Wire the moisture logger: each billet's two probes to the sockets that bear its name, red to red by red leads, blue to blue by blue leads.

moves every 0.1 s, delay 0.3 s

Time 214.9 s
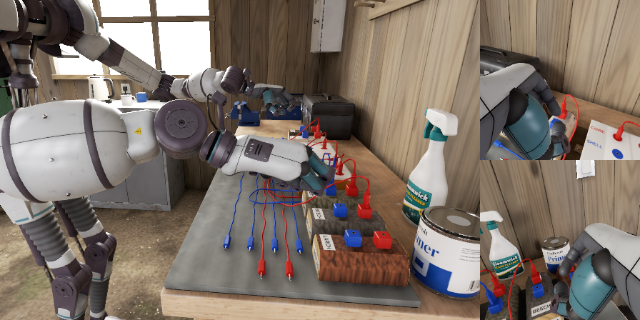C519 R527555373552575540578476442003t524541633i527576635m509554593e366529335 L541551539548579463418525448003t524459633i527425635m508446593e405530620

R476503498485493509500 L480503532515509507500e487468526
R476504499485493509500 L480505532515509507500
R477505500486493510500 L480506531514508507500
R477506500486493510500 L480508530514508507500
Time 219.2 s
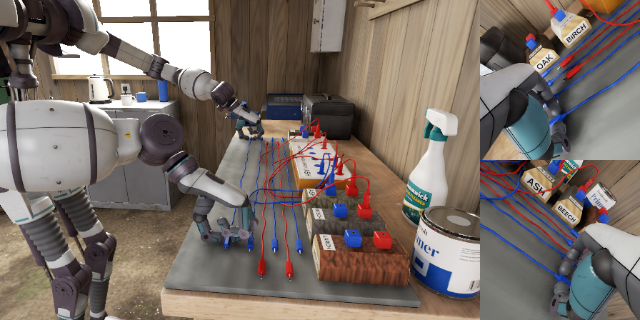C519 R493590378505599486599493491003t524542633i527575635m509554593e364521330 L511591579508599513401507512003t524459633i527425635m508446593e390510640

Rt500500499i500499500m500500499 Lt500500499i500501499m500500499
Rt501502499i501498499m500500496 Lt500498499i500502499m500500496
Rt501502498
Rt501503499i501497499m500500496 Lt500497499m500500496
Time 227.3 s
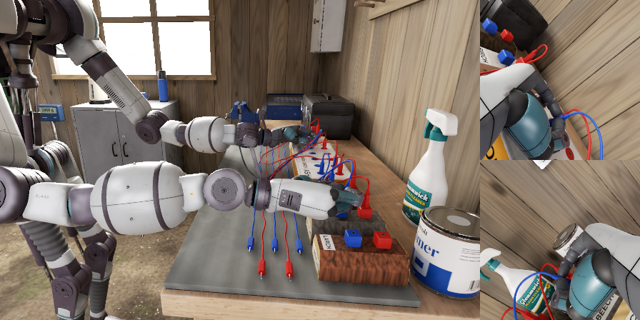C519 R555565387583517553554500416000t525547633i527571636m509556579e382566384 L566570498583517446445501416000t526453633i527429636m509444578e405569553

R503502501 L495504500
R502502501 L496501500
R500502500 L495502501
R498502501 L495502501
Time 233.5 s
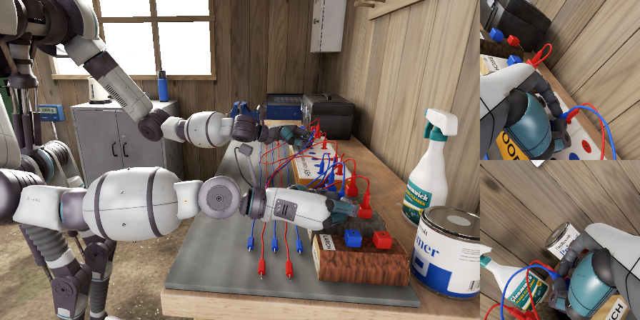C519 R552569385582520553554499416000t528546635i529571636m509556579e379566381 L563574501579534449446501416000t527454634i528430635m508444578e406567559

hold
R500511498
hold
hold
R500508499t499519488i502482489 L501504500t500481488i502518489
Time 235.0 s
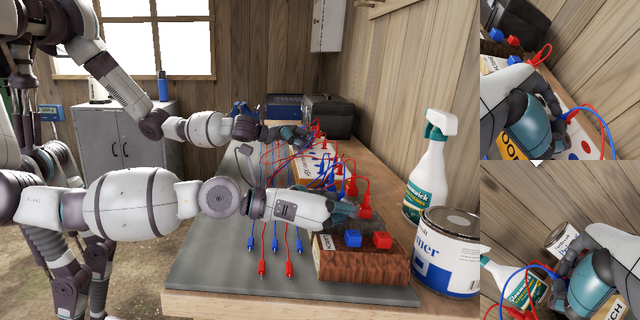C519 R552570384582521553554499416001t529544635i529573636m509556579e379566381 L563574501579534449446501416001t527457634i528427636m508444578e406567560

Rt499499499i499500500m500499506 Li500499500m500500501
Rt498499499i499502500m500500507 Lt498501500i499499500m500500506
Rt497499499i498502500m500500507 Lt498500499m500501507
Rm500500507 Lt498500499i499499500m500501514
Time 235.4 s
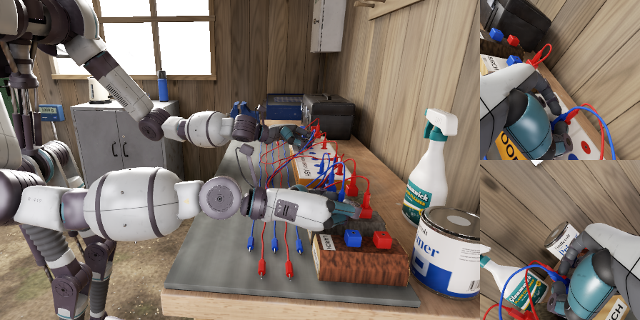C519 R552570384582521553554500416005t528540634i528575636m509556579e379566381 L563574501579534449446501416005t527460634i528425635m509444578e406567560

R499503500m500499506 Lt498500499m500500510
R496502498t499500500m500499506 L497503503m500499509
R493501496 L493501506m500498510
R488497493 L488498510m500498509
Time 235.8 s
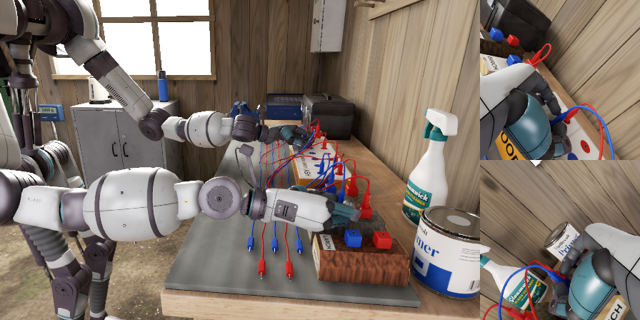C519 R552570384582521553554500416006t525540633i526577636m509555590e379566381 L563574500579534449446501416005t525460633i527423636m508446591e406567560

R483494491 L484493512
R483489489498499501500 L485485512501501500500m500498502
R485486490495498503500 L487479511504503502500m500501495e498493526
R486486489490496506500 L488478514509506504500m500502493e504484538
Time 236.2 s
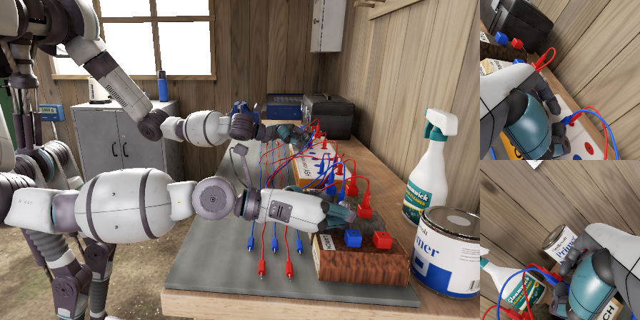C519 R546568381582521553554499416006t524540634i526577636m509555592e374567377 L558571504579534449446501416006t524460633i527423636m508444600e402569564

R485489489486494508500t500502500i500498500 L487481518513508506500t500498500i500502500e506478547
R484491488485493509500t500502499i500497499m500500499 L486485522515509507500i500502499m500501496e506474550
R483493489484492510500t500501500i500498500m500500501e491453446 L486486523516509507500t500499500i500501500m500500499
R483494488484492510500e493451450 L487488524516510507500
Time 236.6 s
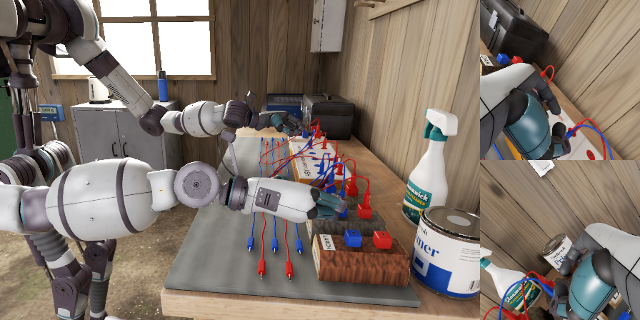C519 R540562376577537553560491420005t524540633i526576636m509555593e369558362 L552562511572546449439509422004t524460633i527424636m508446594e403563579

R484496488485492510500m500500501e495453458 L488491524516510508500
R484498489485492510500e496455465 L488494525516510508500
R485497488484493509500e497457470 L489494526516510507500
R485498488484493509500 L489496527516509507500
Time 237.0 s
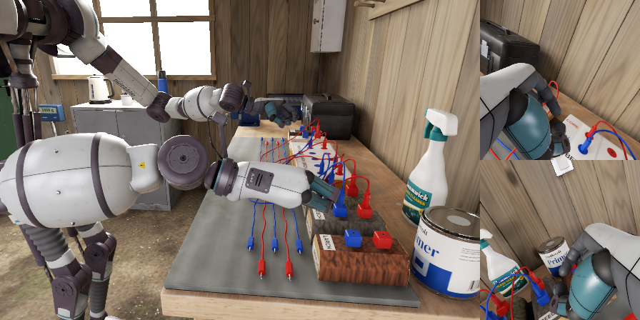C519 R532560371565558549569482430004t524541633i526575636m509555593e366540343 L545558521560565453428520434004t524459633i527424635m508446593e405551598

R485501489484493510500 L489499526516509508500
R486499490484493510500 L489498525516510508500
R486500490485493510500 L490499526516509507500
R486502490485493510500 L490501525516509507500
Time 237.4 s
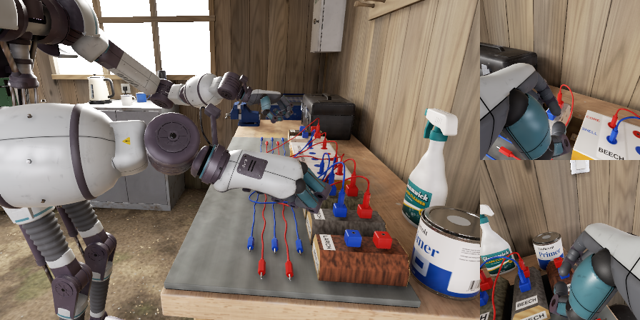C519 R525560366552577538578476443004t524541634i526575636m509555593e365524332 L540557533547580464417526450004t524459633i527424635m508446593e405538613

R487503490484492510500 L490503524515509508500
R487503491484492509500 L491503524515509508500
R487504491485493509500 L491505524516509507500
R488506492485494510500 L491506524516509507500e499478514
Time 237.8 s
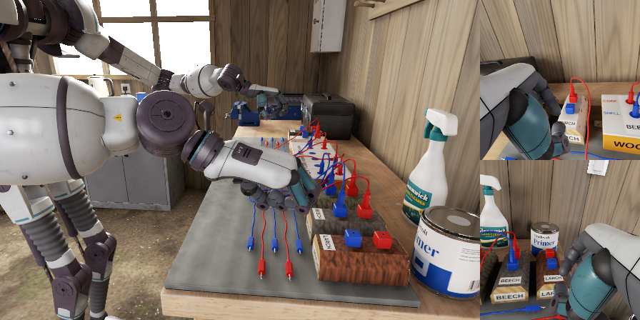C519 R520561362538589525586475456004t524541634i526575636m509555593e365513327 L536557543536590477410527465004t524459633i527424635m508446593e405526622

R489506492484494510500 L492507523515509507500e500479512
R489507492484493509500 L493510522515509507500
R489508493485493509500 L492512521516509507500
R490510493485493510500 L493513519516509507500
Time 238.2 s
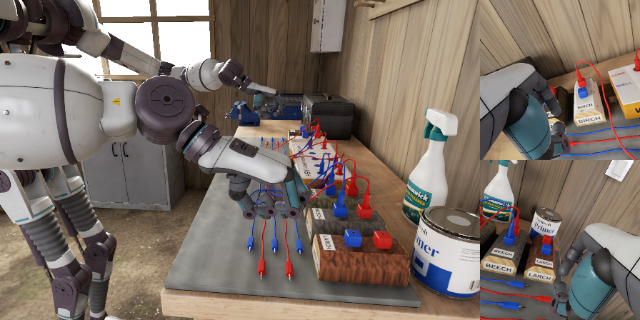C519 R514564357524597506593478470004t524541634i526575636m509555593e366508325 L531560554524597495404523484004t524459633i527424635m508446593e404517628

R491510494485493509500 L494515518515508507500
R493513495485494509500 L495519516513507506500
R494513496487495508500 L496520513511506505500
R496514497492497505500 L497520508507504503500
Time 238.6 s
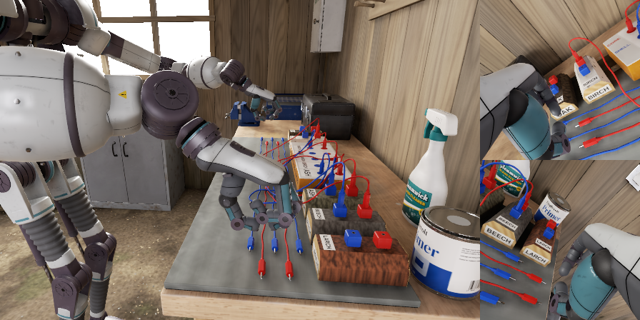C519 R509568353512598485598486485004t524541634i526575636m509555593e368507326 L527566564515598515401515501004t524459633i527424635m508446593e404513630

R497513498e501500500 L498516504
R498509499 L499509501
L499503500
hold
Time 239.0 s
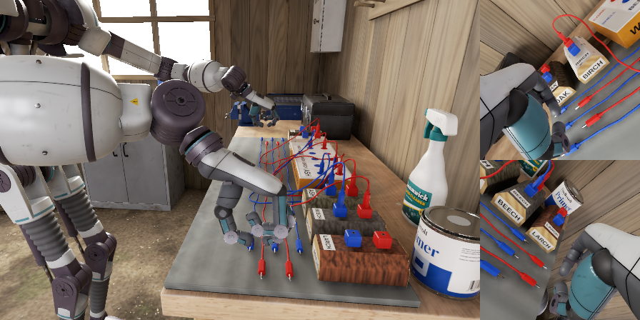C519 R507574351506596473599491491004t524541634i526575636m509555593e370507327 L526574568511596525401509509004t524459633i527424635m508446593e404514630

L500501500
R500501501
hold
hold
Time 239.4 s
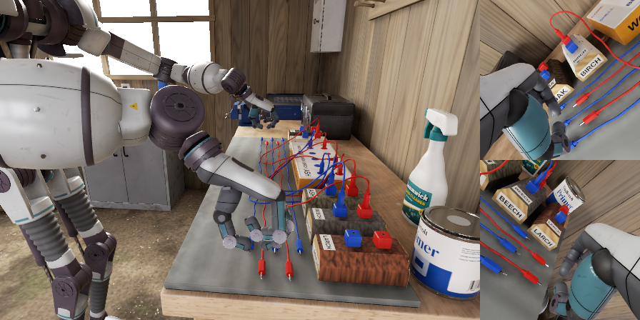C519 R506574351506596473599491491004t524541634i526575636m509555593e370507326 L526575568511596525401509509004t524459633i527424635m508446593e404514630

L500499500
hold
hold
L500501500
hold
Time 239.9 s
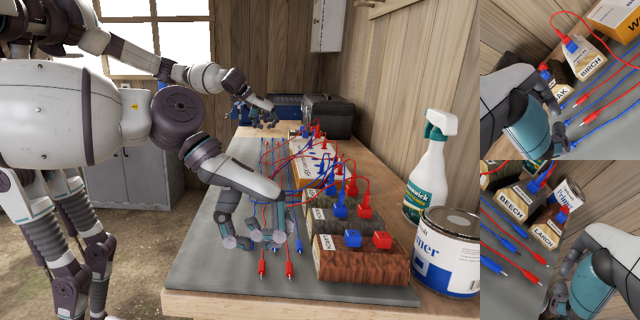C519 R506574351506596473599491491004t524541634i526575636m509555593e370507326 L526574568511596525401509509004t524459633i527424635m508446593e404514630

R500502501 L500502499
R501504503501500500500 L501504497499500500500
R503508506502500500500 L502508493498500501500
R504512509504499500500 L502513490497501501500
R505516511505499500500 L503518488495501502500
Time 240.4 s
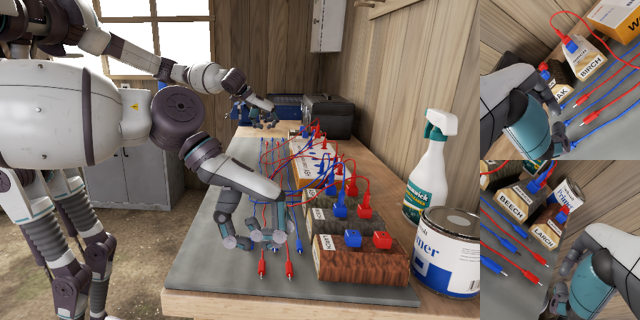C519 R507575352506596474599491491004t524541634i526575636m509555593e370508327 L526575568511596525401509509004t524459633i527424635m508446593e404515629

R505519510506499500500 L503520488494501502500e503506494
R504519509506499500500 L502519489494501501500
R502518507505499500500 L501519492495501501500
R501517505 L500518494
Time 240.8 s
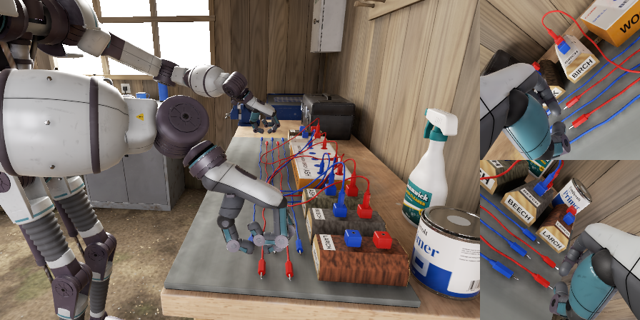C519 R508581356506598479599492491004t524541634i526575636m509555593e372511329 L527581563509598519401507509004t524459633i527424635m508446593e406518627

R501513503501500500500 L501514496499500500500
R501510502 L501510498
R500507501 L500507500
R500504500 L500504500
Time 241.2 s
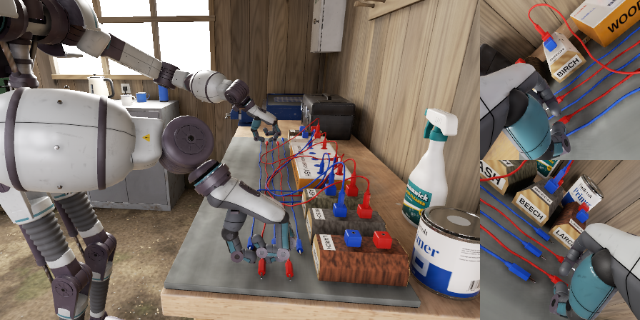C519 R509588359506599485599493492004t524541634i526575636m509555593e373514330 L527589560508599514401507510004t524459633i527424635m508446593e406521624

hold
hold
Rt499502500i500498500 Lt500500501i500502500
Rt500505500i501495500 Lt500496501i500505500
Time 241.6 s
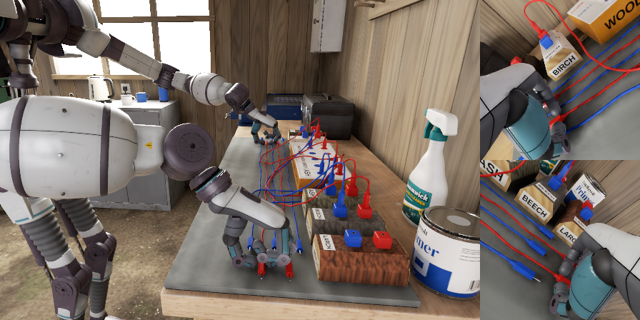C519 R510590359506599486599493492003t524541633i527575635m509555593e373515331 L528591559508599513401507510004t524459633i527424635m508446593e406521624

hold
Rt500504500i500495500 Li500505500
Rt500500499i500499500m500500499 Lt500502500i500505500
R500503500t500501499i500498499m500500496 Lt500499499i500502499m500500499
Rt501502498 Lt501496498i501503498m500501496
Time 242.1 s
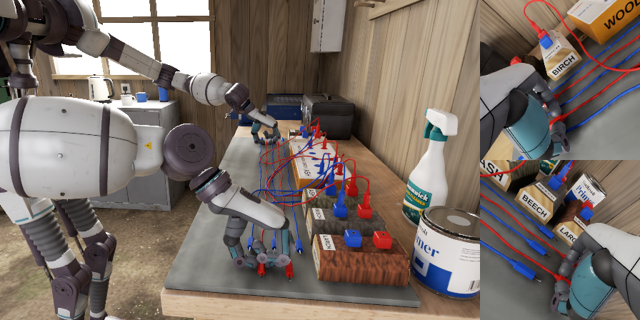C519 R510590359506599486599493492000t524544633i527572635m509555593e373515331 L527591559508599513401507510000t524457633i527428635m508446593e406522624

Rt501503499i501497499m500500496
Rm500500496 Lm500500496
Rm500500496 Lm500500496
Rm500500496 Lm500500496
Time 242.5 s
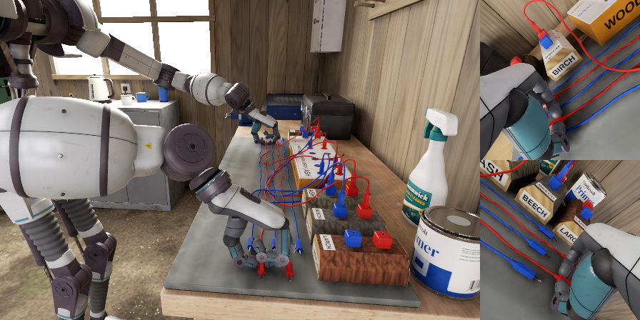C519 R510590359506599486599493492000t524544633i527572634m509555590e373515331 L528591559508599513401507510000t524458633i527430635m508446591e406522624

Lm500500496
Rm500500496 Lm500500496
Lm500499497
Rm500500501 Lm500499500
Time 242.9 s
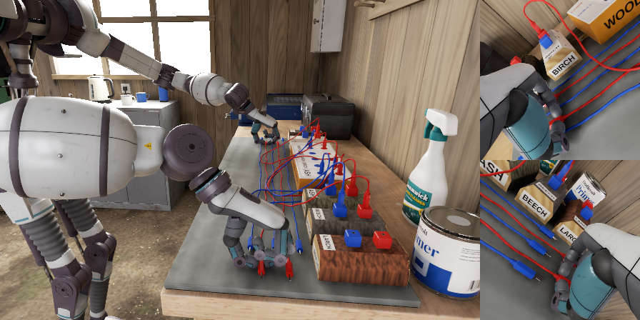C519 R509590359506599486599493492000t524545633i528572634m509555585e373515331 L527591559508599513401507510000t524457633i528430635m508446585e406522624

Rm500500504 Lm500500503
R500501500m500500505 L500502500m500500504
R500500500m500500504 L500500500m500500504
R500497500 L501497500i500503499
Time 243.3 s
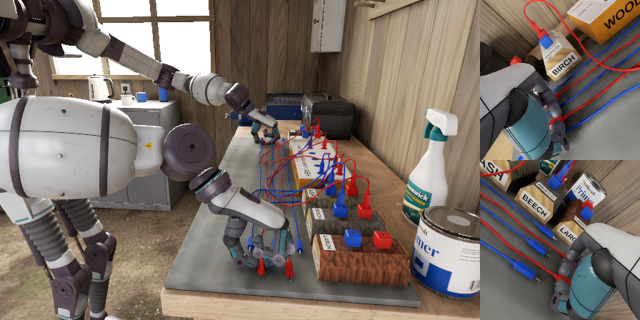C519 R510590359506599486599493492000t524545633i528572635m509555584e373515331 L528591559508599513401507510000t524457633i528430635m508445584e406522624

R501492501i500497499 L501492501m500500502
R501485506 L501484501
R502480513501500500500 L501476502499499500500
R504475523504502498500 L502470504495496497500e497488509
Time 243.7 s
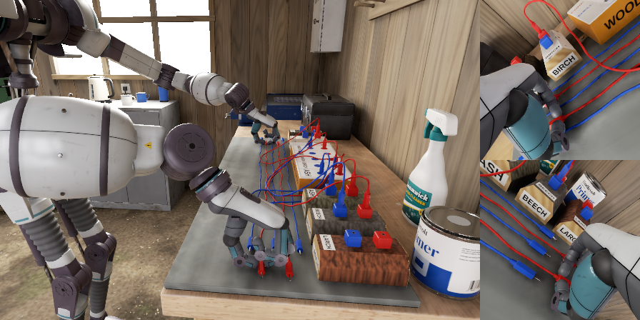C519 R510588359506599485599493492000t524545633i528571635m509555588e373514330 L528589559508599513401507510000t524456633i527430635m508445588e406521624

R507471533507505495500 L504469507490492495500
R509471539510507493500t501504499i501496499e507503504 L505471508487490493500
R511475541511508493500t501504498e509506506 L506475510487490493500
R512479542512509492500t501505498i501495498e510512510 L507479510487490493500
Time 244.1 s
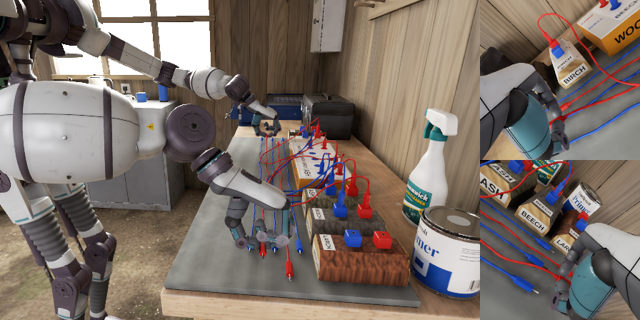C519 R511579367508599489599491489000t524545633i527571635m509555588e374514331 L529579560511599509401510505000t524456633i527430635m508446588e405517628

R513483544512509492500t501506498i501494497m500500499e510516513 L509482510487489492500
R514484544512508492500 L509484510487489492500t501495499i501505498m500500499
R514487544512508492500t501507497i501493496 L509485510487490492500t501495498
R514489545512509491500m500500499 L509487510487490492500t500494498i501506497
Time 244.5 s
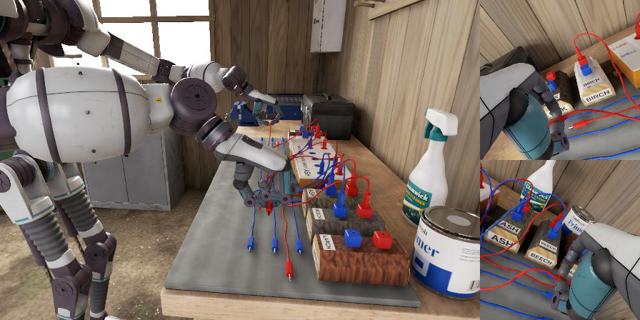C519 R517567388521598507595482473000t524545633i528571635m509555588e379518335 L533567564523597490404521484000t524456633i527430635m508446588e399516632

R515489546512509491500t501508497i501492496 L509488511487489492500i501507496m500500499
R515490545513509491500e515526526 L510490511487489492500t500493497m500500498
R516492545513509491500t501509496i502491495m500500499e515527528 L511491510487489492500t501493497i502508496
R516495545512509491500e515530533 L511492510487489492500t501492497
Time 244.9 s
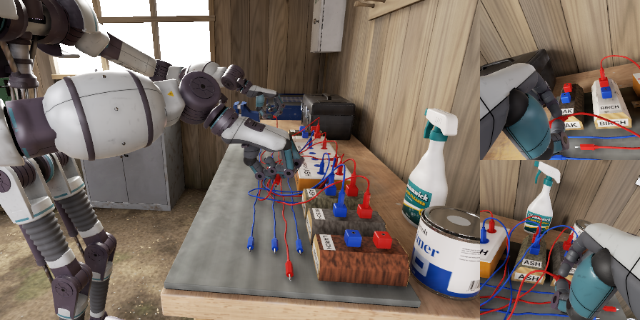C519 R523562405532593519588478459000t524546633i527571635m509555587e384529344 L537561567535591478410527467000t524455633i527430636m509446588e395519633

R516495545512509491500t501510495i502489494m500500499e514531537 L511494510487489492500i502509495m500500499
R517494544512509491500e513530540 L511495510487489492500t501491496m500500499
R516497543512509491500e512530543 L511496510487489492500i501510495
R516500542512509491500t502511495i502487493m500500499e511529544 L512498509487489492500t501490495i501510494
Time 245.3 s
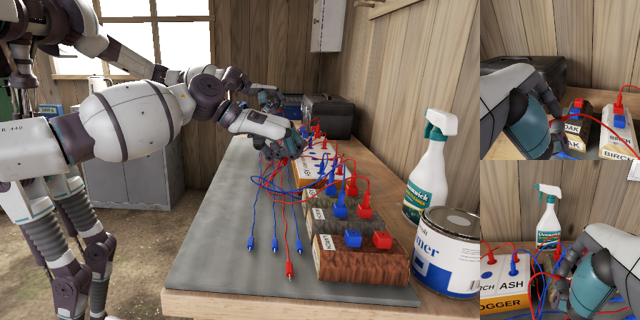C519 R530558425547583531579477443000t524546633i528571636m509555586e391541358 L542556572550580467420528447000t524455633i528430636m509446586e392525631

R517500541513509491500e510528546 L512499509487489492500i502511494
R517502539513509491500e508527549 L513500508487489492500t502489495
R517502537512509490500t502512494i503486492m500500499e507524550 L513501507487489492500i503512493m500500499
R517504535512509490500e505521551 L513502507487489492500
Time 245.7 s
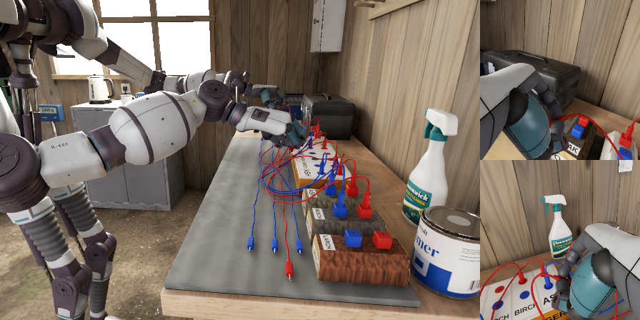C519 R539555446563567539566481428000t524546633i527571636m509555585e396553377 L548553576566565461435523428000t524455633i527430636m509446585e391535625

R518506533512509491500t502513494i503485491m500500498e505519551 L513505506487489492500t501488494i501513492
R518508529512510491500t503514493i503485490e504516550 L514507505487489492500
R517511525512510491500e502514548 L515510504487489493500t502487493i502514491m500500499
R517512519512509491500t503515492i504484489m500500499e501510542 L515510503488489493500
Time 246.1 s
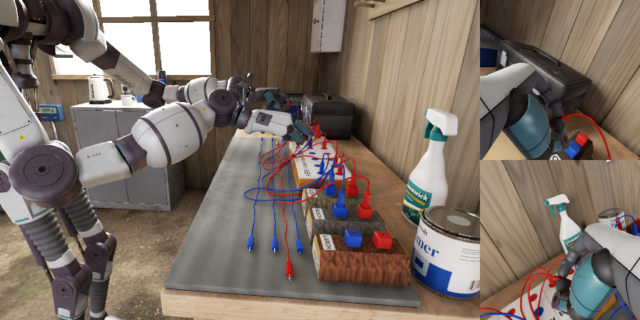C519 R546556460574552542556487418000t524546633i528571636m509555584e399562398 L554553579577551461447516417000t525455633i530431636m509446584e391547615

R515512513511507492500 L513511501490490493500t502486493i503515491
R510511506507505495500 L509510499493493495500
R505507502504504497500t503516492i504482489m500500499 L505507498496495497500t502484492i498515491m500499499e504509482
R502503500502502498500t503517491 L502503499498497498500t503484491i499515490m500499498e502504491
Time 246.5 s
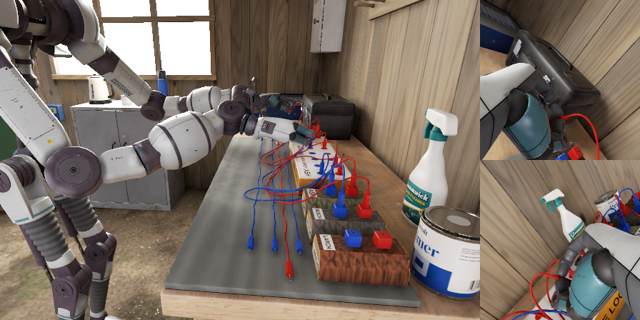C519 R554559470585535539543496410000t524547633i527571636m509555582e400566416 L560556581587535465462504408000t525455633i532431636m509446583e393558599

Rt502513494i503485491m500501497 Lt503486492i499514491m500499497
Rt501509496i502489493 L500501500t503491495i500510493m500500497
Rm500501497 Lm500500497
Lt502490495
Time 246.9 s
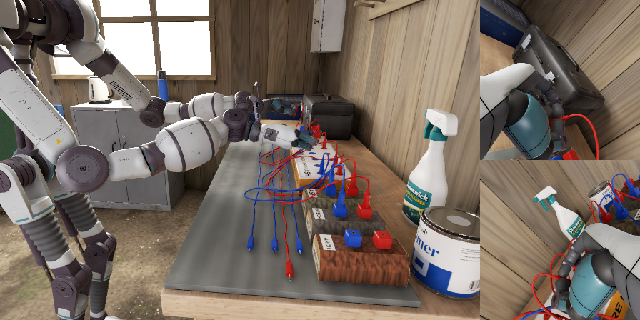C519 R556561471588529537539500408000t525547633i527571636m509555581e400567420 L563559581590529469467500405000t524454633i527431636m509445581e394561594

hold
hold
R501500499
hold
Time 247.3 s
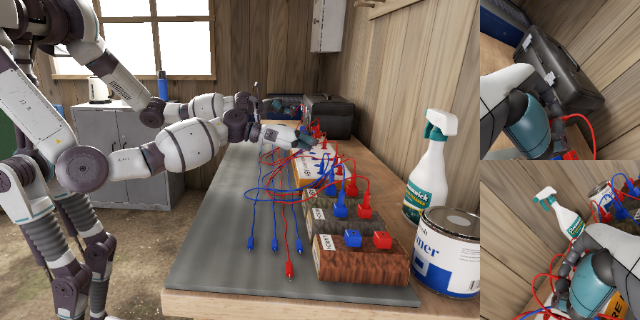C519 R556561471588529537539500408000t524546633i527571636m509556578e400567420 L563559581590529469468500405000t524455633i528431636m509445579e394561594

hold
hold
hold
L501500499
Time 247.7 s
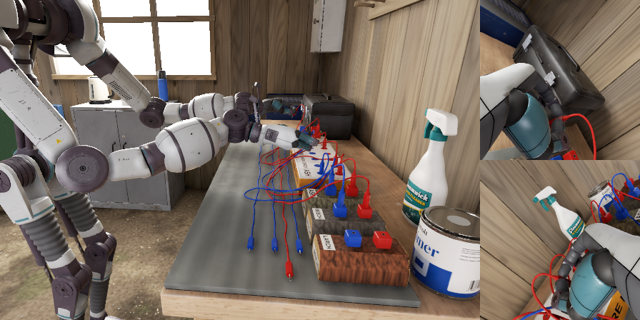C519 R556561471588529537539500408000t524546633i527571636m509556578e400566420 L563559581590529469468500405000t524455633i528431636m509445578e394561594

R503500503 L504499497
R508499506 L508499494
R515499511501500499500 L515498490499500499500
R521499515501501498500 L521498485
R525499518501501498500t501510495i502488492 L525499482500500498500
R527500520501500498500e522483522 L527500481499500497500e523496475
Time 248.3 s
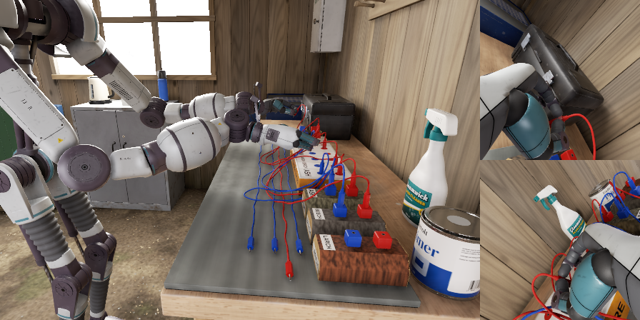C519 R559561473588529538539500408000t524546633i527571636m509556578e403565423 L566558578591529469467500405000t524455633i528431636m509445578e398561591

R526503519501500497500t502512494i503486491e522481522 L527503481499500496500t502489495i501511493e523496473
R525506518502500496500t502516492i503484491e523479518 L525505483498500496500t503487494i502513492e521497470
R521511516502500495500t503518490i504482489e523478512 L521511485498500495500t503484492i503515490e516500469
R517513511502501495500t503520488i503480487e520479508 L517514489498499494500t503482490i504517489
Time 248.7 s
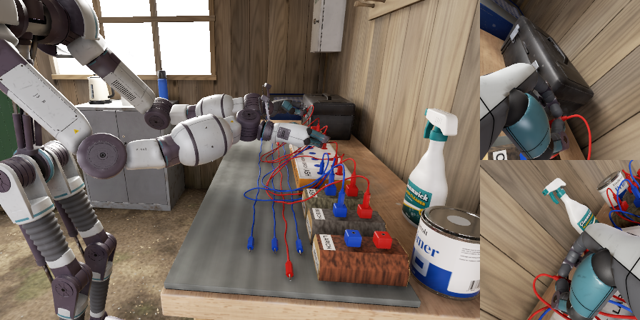C519 R571561482589524538539500408000t524546633i527571636m509556578e412558433 L578558570592524468467500406000t525455633i528431636m509445578e408559580

R510513506t503523486i500478485e513486504 L509514493t503480489i503519487
R504509502501500499500t504521488i503479486e507492500 L503509497t504478488i505521486
R500506499t503519490i503481488e503496498 L500506501
R499507500t503515492i503484490m500501499 L499507500
